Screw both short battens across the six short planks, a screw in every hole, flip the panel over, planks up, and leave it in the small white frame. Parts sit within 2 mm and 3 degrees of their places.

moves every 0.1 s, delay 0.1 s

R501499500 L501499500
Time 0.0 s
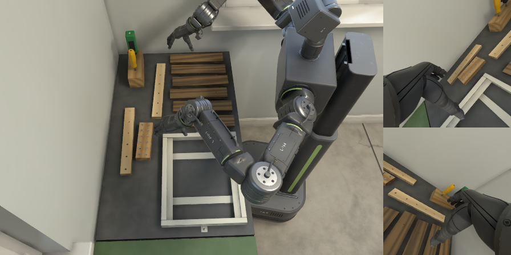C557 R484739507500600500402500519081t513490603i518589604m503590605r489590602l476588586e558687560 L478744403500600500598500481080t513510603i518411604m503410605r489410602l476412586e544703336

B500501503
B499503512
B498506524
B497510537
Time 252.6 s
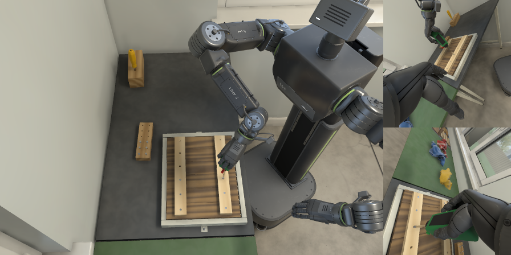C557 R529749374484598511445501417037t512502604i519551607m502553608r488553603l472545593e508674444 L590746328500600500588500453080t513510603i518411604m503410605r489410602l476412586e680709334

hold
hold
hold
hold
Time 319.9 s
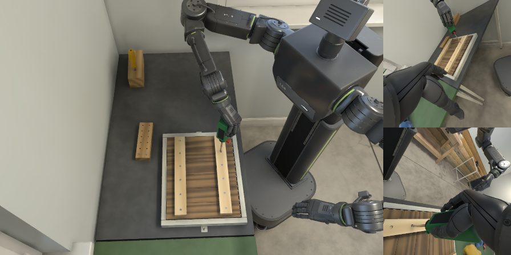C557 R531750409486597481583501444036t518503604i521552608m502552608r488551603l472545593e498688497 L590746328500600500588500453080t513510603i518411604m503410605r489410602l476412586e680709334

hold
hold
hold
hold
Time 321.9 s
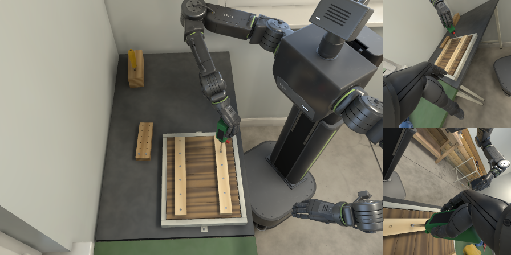C557 R530750408486597481583501444036t519503604i521552608m502552608r488551603l472545593e497688496 L590746328500600500588500453080t513510603i518411604m503410605r489410602l476412586e680709334

R503508497
R507508500
R508508503
R508508506
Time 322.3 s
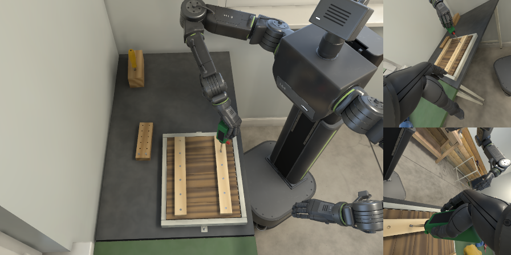C557 R531750407486597482583502444036t519503604i521552608m502552608r488550603l472545593e497688494 L590746328500600500588500453080t513510603i518411604m503410605r489410602l476412586e680709334

R505508509
R502508511
R498508512
R494507511
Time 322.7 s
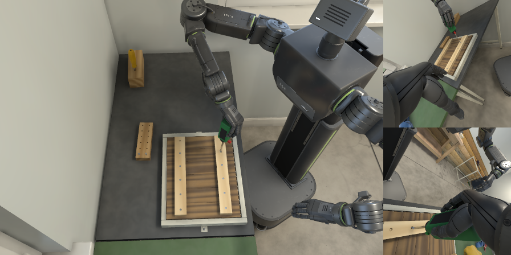C557 R533750409485597481583502444036t518503604i520551608m501552608r488551603l472545593e497688496 L590746328500600500588500453080t513510603i518411604m503410605r489410602l476412586e680709334

R491507509
R489507505
R487507501e500503498
R488508497e498502494
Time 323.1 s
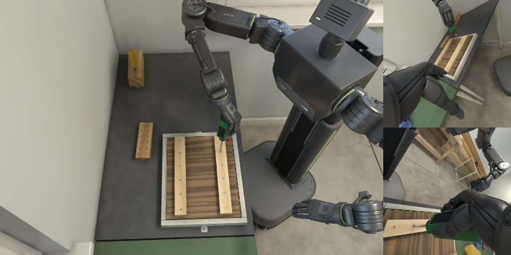C557 R531750411486597480583501444036t518504604i520552608m501552608r488551603l472545593e498689500 L590746328500600500588500453080t513510603i518411604m503410605r489410602l476412586e680709334

R491508493e497500489
R495508491e496501487
R499508491e497498484
R502508496e498500490
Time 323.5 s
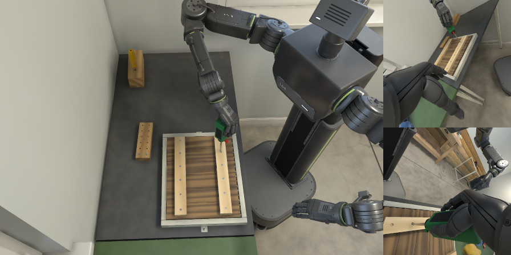C557 R529750408487597481583500444035t520505604i521553608m501552608r488550602l472545593e498689498 L590746328500600500588500453080t513510603i518411604m503410605r489410602l476412586e680709334

R503508501e499502496
R503508505e500503500
R503508506e500503502
R502508505e500502502
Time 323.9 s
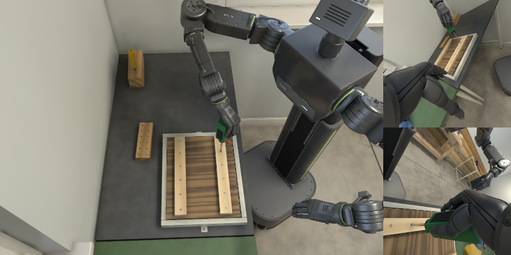C557 R530750408486597481583501444035t520504604i521552608m501552608r488550602l473545593e497688496 L590746328500600500588500453080t513510603i518411604m503410605r489410602l476412586e680709334

R501508504
hold
hold
hold
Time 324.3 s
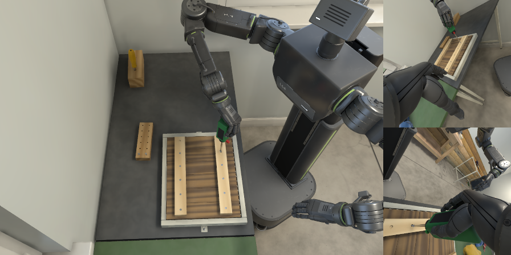C557 R531750409485597481583501444035t519504604i520552608m501552608r488550602l472545593e498688497 L590746328500600500588500453080t513510603i518411604m503410605r489410602l476412586e680709334

hold
hold
hold
hold
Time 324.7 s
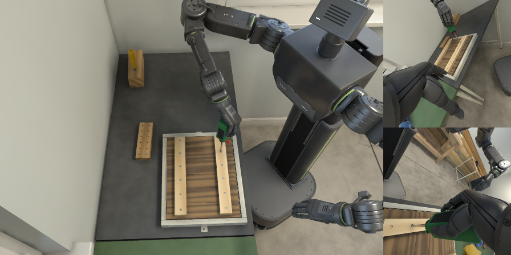C557 R531750409485597481583501444035t519504604i520552608m501552608r488550603l472545593e498688497 L590746328500600500588500453080t513510603i518411604m503410605r489410602l476412586e680709334

hold
hold
hold
hold
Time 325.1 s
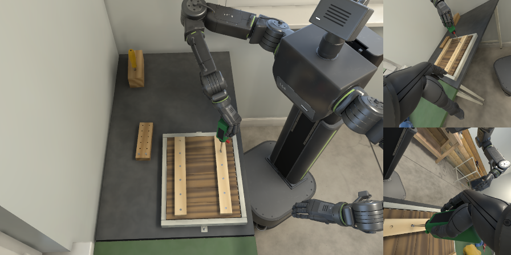C557 R531750409485597481583501444035t519504604i520552608m501552608r488550603l472545593e498688497 L590746328500600500588500453080t513510603i518411604m503410605r489410602l476412586e680709334

hold
hold
hold
hold
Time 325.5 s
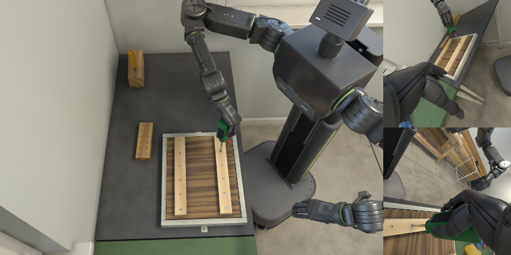C557 R531750409485597481583501444035t519504604i520552608m501552608r488550603l472545593e498688497 L590746328500600500588500453080t513510603i518411604m503410605r489410602l476412586e680709334

hold
hold
hold
hold
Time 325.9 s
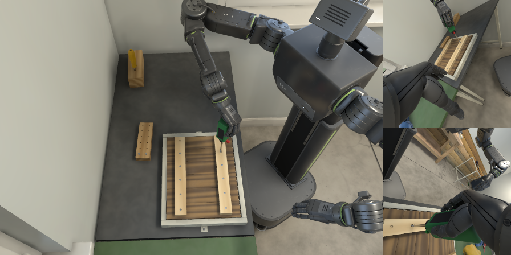C557 R531750409485597481583501444035t519504604i520552608m501552608r488550603l472545593e498688497 L590746328500600500588500453080t513510603i518411604m503410605r489410602l476412586e680709334

hold
hold
R497508500
R495508498
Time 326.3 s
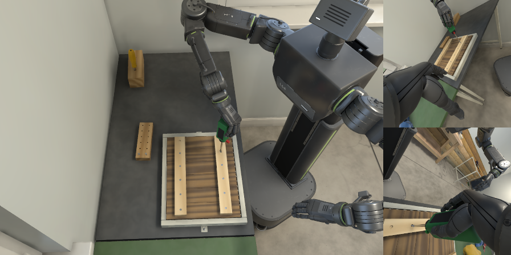C557 R531750409485597481583501444035t519504604i520552608m501552608r488550603l472545593e498688497 L590746328500600500588500453080t513510603i518411604m503410605r489410602l476412586e680709334

R494508496
R494508496
R498508496
R503508497
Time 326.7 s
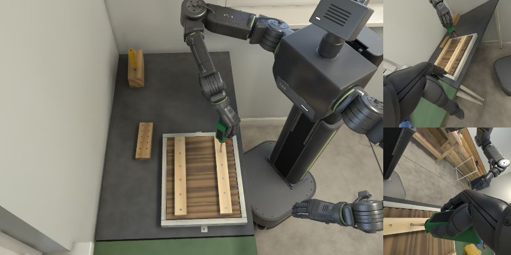C557 R530750407486597481583501444035t520504604i521552608m501552608r488550602l473545593e497688496 L590746328500600500588500453080t513510603i518411604m503410605r489410602l476412586e680709334

R507508499
R509508502
R508508506
R506507509
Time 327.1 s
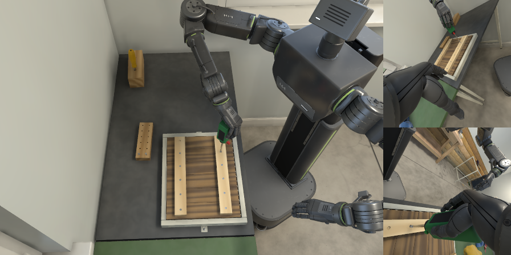C557 R532750407485597482583502444035t519504604i520551608m502551608r488550602l473545593e497687494 L590746328500600500588500453080t513510603i518411604m503410605r489410602l476412586e680709334

R502507511
R498507512
R494507511
R491506509
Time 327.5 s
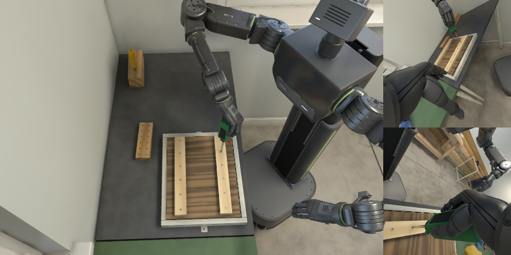C557 R532750409485597481583502444035t519504604i520551608m501552608r488550603l473545593e498688497 L590746327500600500588500453080t513510603i518411604m503410605r489410602l476412586e680709334

R490505505
R489505502
R490505497
R491505494e498498489
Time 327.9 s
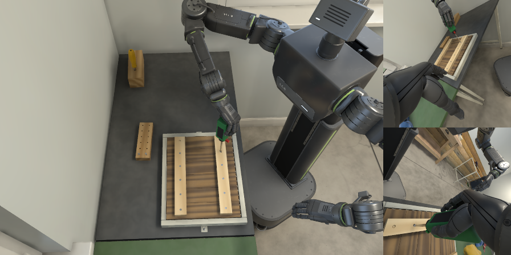C557 R529751410487597480583500444035t519505604i521553608m501553608r488551603l472546593e498690499 L590746327500600500588500453080t513510603i518411604m503410605r489410602l476412586e680709334

R495505492
R499505492
R502505496
R504504500
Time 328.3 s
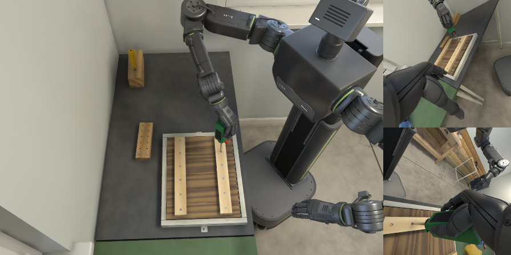C557 R529751408487597481583500444035t520505604i521552608m501552608r488550603l472545593e497689496 L590746328500600500588500453080t513510603i518411604m503410605r489410602l476412586e680710334

R504504504
R504504506
R503504505
hold
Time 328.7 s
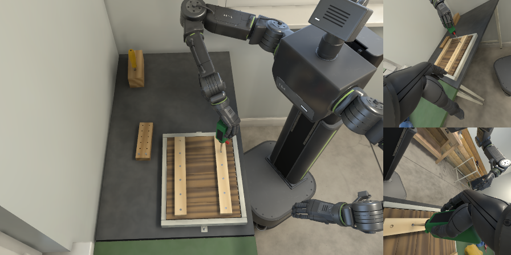C557 R530751408486597482583501444035t519504604i521552608m501552608r488551603l473545593e497688496 L590746328500600500588500453080t513510603i518411604m503410605r489410602l476412586e680710334

hold
R500503502
hold
hold
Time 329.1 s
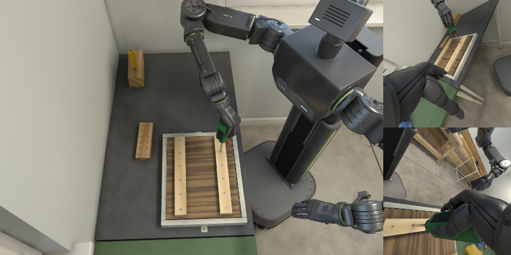C557 R530751409486597481583501444035t519504604i521552608m501552608r488551603l472546593e497688497 L590746327500600500588500453080t513510603i518411604m503410605r489410602l476412586e680710334

hold
hold
hold
hold
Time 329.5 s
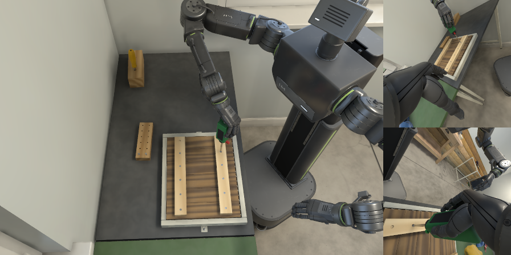C557 R530751409486597481583501444035t519504604i521552608m501552608r488551603l473546593e498688497 L590746328500600500588500453080t513510603i518411604m503410605r489410602l476412586e680710334

hold
hold
hold
hold
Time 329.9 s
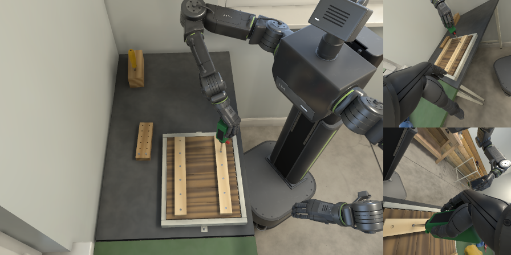C557 R530751409486597481583501444035t519504604i521552608m501552608r488551603l473546593e498688497 L590746328500600500588500453080t513510603i518411604m503410605r489410602l476412586e680710334

hold
hold
R500504502
R501506503
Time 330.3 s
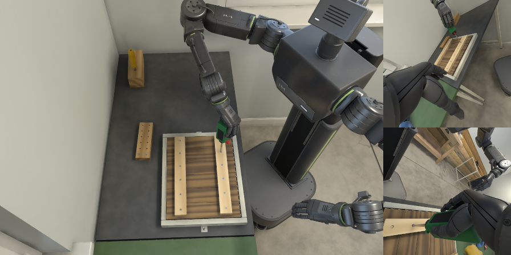C557 R530751409486597481583501444035t519504604i521552608m501552608r488551603l473546593e498688497 L590746328500600500588500453080t513510603i518411604m503410605r489410602l476412586e680710334

R501508503
R501509503
R501510502
R500510502
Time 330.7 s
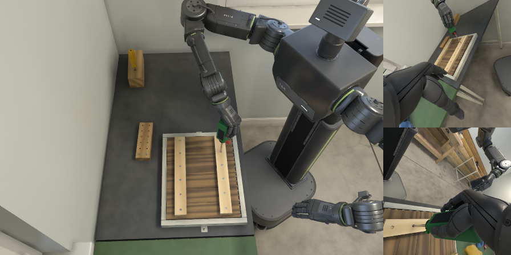C557 R531752409486597481583501444035t518504604i521552608m501552608r488551603l472546593e498689497 L590746328500600500588500453080t513510603i518411604m503410605r489410602l476412586e680709334

hold
hold
R498510502
hold
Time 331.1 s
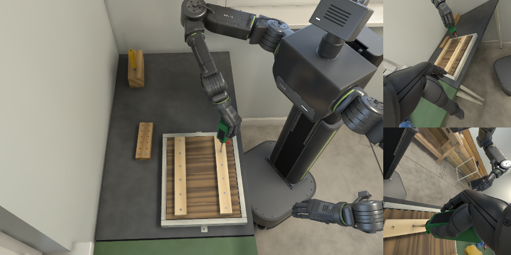C557 R531752409485597481583502445036t518504604i521551608m501552608r488551603l472546593e497689497 L590746328500600500588500453080t513510603i518411604m503410605r489410602l476412586e680709334

R498510502
hold
R498510501
R498510501
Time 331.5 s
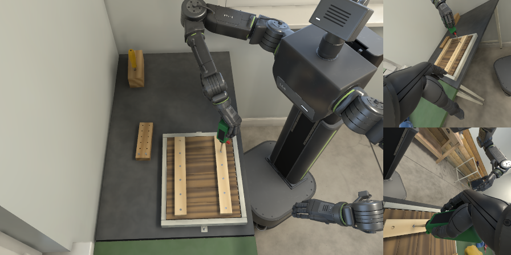C557 R531752409486597481583501445036t517504604i521551608m501552608r488551603l472546593e497689497 L590746328500600500588500453080t513510603i518411604m503410605r489410602l476412586e680710334

R498510501
hold
R498510502
R498510502
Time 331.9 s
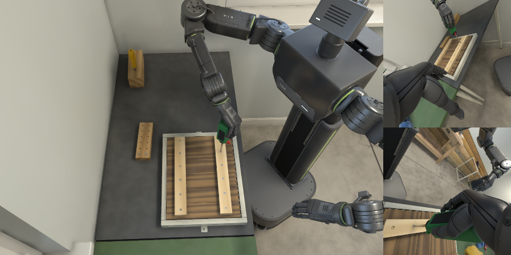C557 R531753409486597481583501445036t517503604i521551608m501552608r488551603l472546593e497689496 L590746328500600500588500453080t513510603i518411604m503410605r489410602l476412586e680710334

R498510502
R498510501
R498510501
hold
